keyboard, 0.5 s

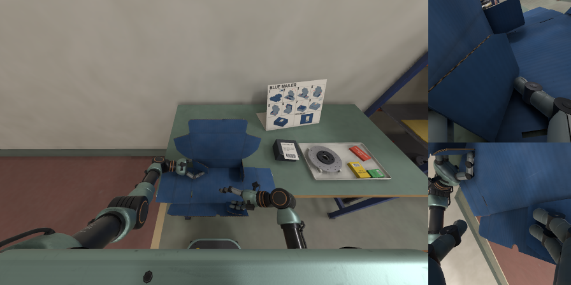R 64 661 206, -76 62 22, 53 77 -35, 83, tips 0 -51 146, 12 50 147, -12 47 147. L -66 722 389, 96 28 7, -4 37 -93, 38, tips 0 27 144, 12 -31 147, -12 -26 147. Base. Head 0 52. Camera 1545, 0 78 62, 100 0 0

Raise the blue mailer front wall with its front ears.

R> d46 r26 w33 i7 q5 l5 z20 thumb 0 -8 0 index 0 9 0 middle 0 15 -1 L> i2 z6
